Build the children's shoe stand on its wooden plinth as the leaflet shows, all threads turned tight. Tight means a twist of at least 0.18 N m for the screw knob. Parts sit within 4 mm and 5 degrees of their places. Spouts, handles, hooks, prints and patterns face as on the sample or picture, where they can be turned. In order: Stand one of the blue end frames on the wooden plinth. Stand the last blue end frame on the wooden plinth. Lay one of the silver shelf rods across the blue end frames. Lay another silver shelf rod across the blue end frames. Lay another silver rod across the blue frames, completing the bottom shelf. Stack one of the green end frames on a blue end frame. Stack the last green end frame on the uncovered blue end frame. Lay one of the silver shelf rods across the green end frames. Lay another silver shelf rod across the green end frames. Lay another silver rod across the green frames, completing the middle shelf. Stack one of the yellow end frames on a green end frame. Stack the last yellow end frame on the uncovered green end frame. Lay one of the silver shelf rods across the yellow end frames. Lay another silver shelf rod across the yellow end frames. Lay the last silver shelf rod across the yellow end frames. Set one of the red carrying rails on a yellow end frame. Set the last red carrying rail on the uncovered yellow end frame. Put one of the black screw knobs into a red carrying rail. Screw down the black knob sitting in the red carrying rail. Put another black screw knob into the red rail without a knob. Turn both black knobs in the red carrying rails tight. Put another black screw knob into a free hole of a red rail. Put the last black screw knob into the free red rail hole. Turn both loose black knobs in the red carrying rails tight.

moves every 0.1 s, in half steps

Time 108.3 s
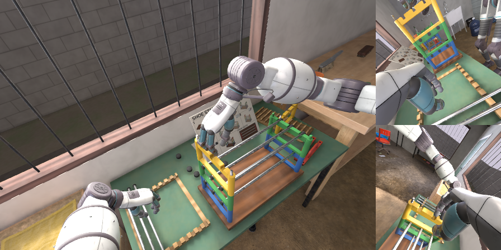C542 R513627363496600498413495451022t521537653i534579654m509581654e633620400 L434698338503600501415503447018t521462653i533423655m509423655e457602235

R580508578499510498500t500502500i500498500m500498500 L464592508501504502500
R581512580499514498500t500501500i500501500m500499500 L470586507
R580516578500520500500t500504499i500499500m500498500 L480566505501502502500
R578518579500524500500t500499500i500500501m500499500 L490548502
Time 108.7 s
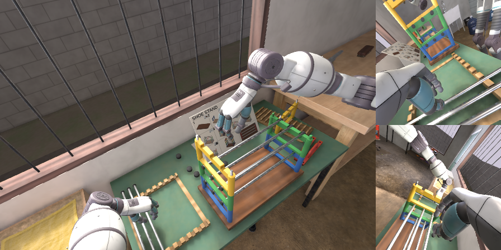C542 R530630380496600498408495462017t522541652i533578654m509578654e653622403 L428715339503600502414504449018t521462653i533423655m509423655e460612247

R580518578500526500500t500502500i500499500 L496524502
R580518578500528500500t500497501
R580522578499528498500e599496496
R578522579499528498500
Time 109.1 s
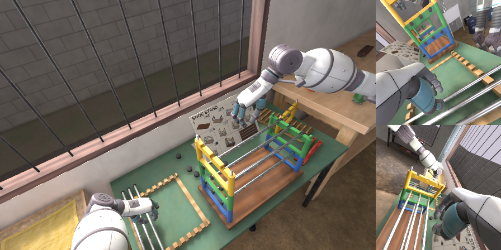C542 R546633396496600498402495481018t522539653i533577654m509578654e674623403 L428716339502600502414503449018t521462653i533423655m509423655e461614248

R578522579502528499500
R577524577502528499500
R577520577500528500500
R578520579500528500500
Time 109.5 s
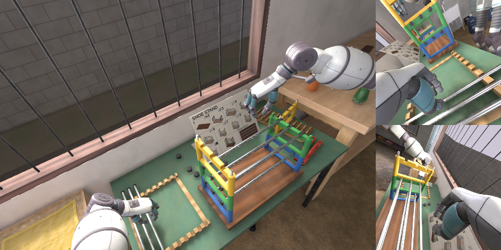C542 R563638412495600500400495501019t522538653i533577654m509578654e693622399 L428716339502600502414503449018t521462653i533423655m509423655e461614248

R580522578501528497500
R580522578501528497500
R578520579502528499500e572482480
R577522577500528500500e570480479
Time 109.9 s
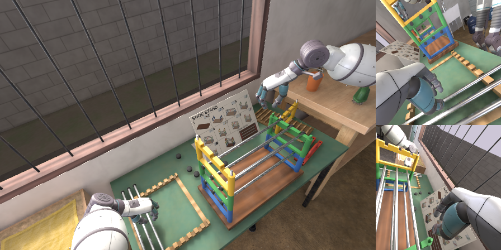C542 R579642429496600501402496521019t522538653i533577654m509578654e709620395 L428717339502600502414503449018t521462653i533423655m509423655e461614248

R577522577500528500500
R578520579502528499500
R580524578502528499500
R579528576502530499500
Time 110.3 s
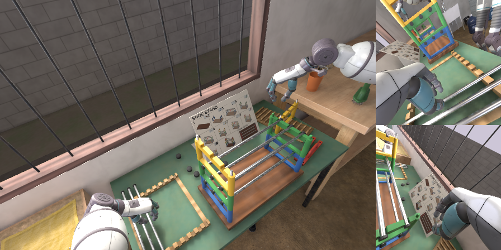C542 R596647445496600502409496541019t522538653i533577654m509578654e722616390 L428716339502600502414503449018t521462653i533423655m509423655e461614248

R576530575502530499500
R574534576500528500500
R574544574500528500500
R570550571502528499500
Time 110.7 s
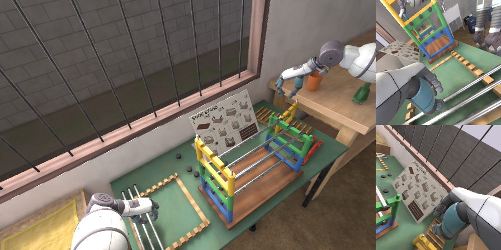C542 R612654461496600502419496559019t522538653i533577654m509578654e729615386 L428716339502600502414503449018t521462653i533423655m509423655e461614248

R568560566502526499500e522498486
R561568562502524499500e517502488
R554580555502520499500
R545590545502516499500
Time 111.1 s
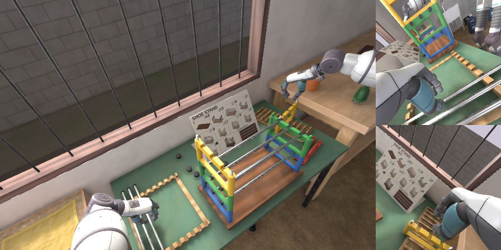C542 R624669473497600503430496571019t522538653i533577654m509578654e733616383 L428717339502600502414503449018t521462653i533423655m509423655e460614248

R533598533502512499500
R521598521502508499500
R509580509
R503558503
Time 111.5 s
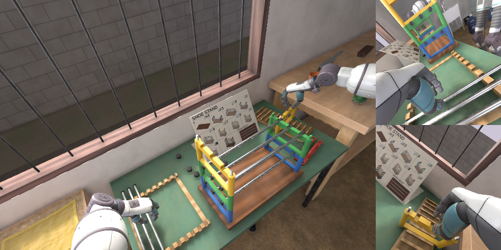C542 R629687478497600503433496574019t522538653i533577654m509578654e731622381 L428717339502600502414503449018t521462653i533423655m509423655e460614248

R500528500
hold
hold
hold
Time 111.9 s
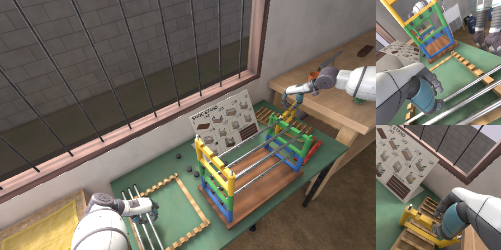C542 R629689478498600504433496574019t522538653i533577654m509578654e731624381 L428716339502600502414503449018t521462653i533423655m509423655e460614248

R498510501 L501508497
R498520501 L501516497
R499528498497500499500 L500522500
R500528500 L500524500
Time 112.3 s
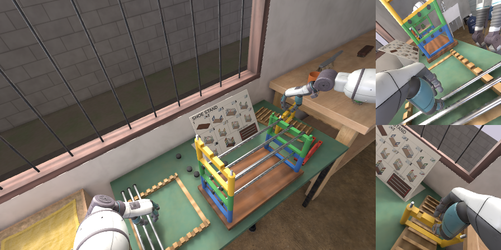C542 R629693477498600503433497574019t522538653i533577654m509578654e730625381 L428720339502600502414503448018t521462653i533423655m509423655e461616249

R500528500 L500528500e507510519
R500530500t500502500 L500528500t500498500i500503500m500502500e507510519
R499520503t500505500i500497501m500496501 L498516501t500495500i500506500m500505500
Rt500505500 L498512496t500495500i500507500m500505500
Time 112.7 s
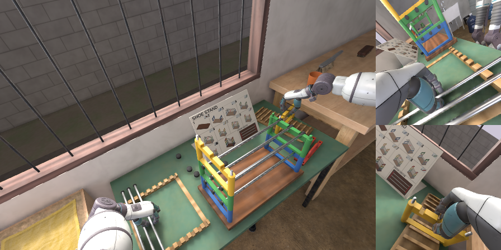C542 R629699478498600503433497574015t522541653i534576655m509576655e728627380 L428724338502600502414503448011t521458653i534427655m509426655e462618252

R500502500t500505500i500495500m500495500 Lt500499500i500507499m500505500
Rt500503499i500498499m500499499 Lt500499500i500503499m500501500
Rt501508497i499497498m500497498 Lt501494498i499504498m500502498
Rt501512496i499495498m500496497 Lt501489497i499505498m500504498
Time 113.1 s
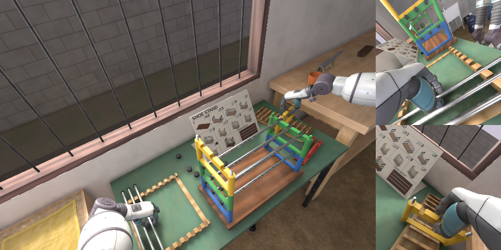C542 R629699478498600503433497574013t522542653i533575655m509575654e728628380 L428724338502600502414503448009t521457653i534428655m509428654e462618252

Rt501512496 Lt501488496i499507497
Rm500495498 L500502500499500498500m500505498
Rt501511497i499494498
L500500500t501489497i498507498
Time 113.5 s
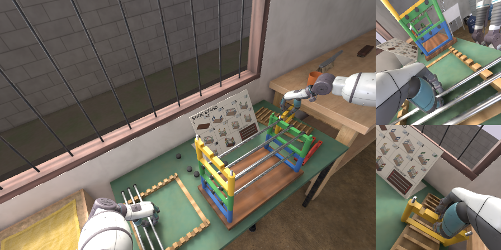C542 R629699478498600503433497574012t522543653i534575655m509576654e728628380 L428725338503600501414503448008t521457653i534429655m509428654e463618252

R500496500 L500496500
R500478500 L500480500
R497452499 L498456501
R497420497501498502500 L498424501500496500500
